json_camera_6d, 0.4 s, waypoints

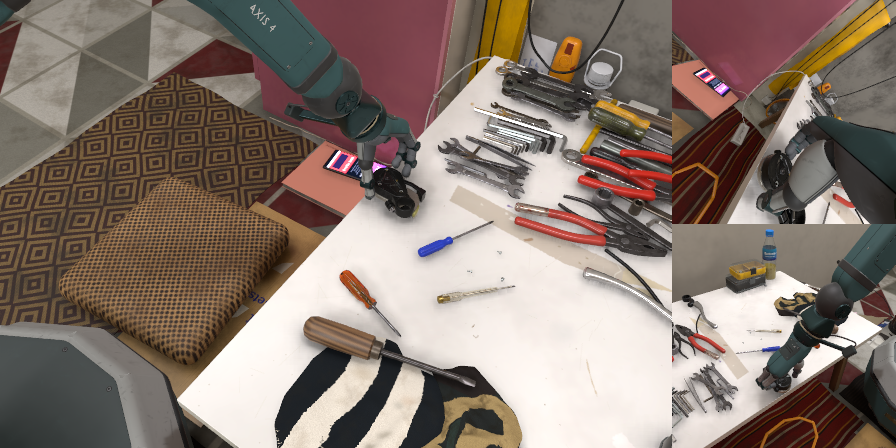R 79 -73 925, 10 77 63, 66 -52 53, 56, tips 15 5 125, 17 73 108, 3 80 125. Camera 1086, 0 -64 -76
{"arm": {"position": [0.079, -0.073, 0.925], "rotation": [-0.741, -0.365, 0.564, 0.664, -0.524, 0.534], "gripper": 0.056, "thumb": [0.015, 0.005, 0.125], "index": [0.017, 0.073, 0.108], "middle": [0.003, 0.080, 0.125]}}

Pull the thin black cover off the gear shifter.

{"arm": {"position": [0.079, -0.073, 0.925], "rotation": [-0.742, -0.365, 0.562, 0.663, -0.525, 0.534], "gripper": 0.031, "thumb": [0.015, 0.029, 0.124], "index": [0.017, 0.073, 0.108], "middle": [0.004, 0.081, 0.125]}}
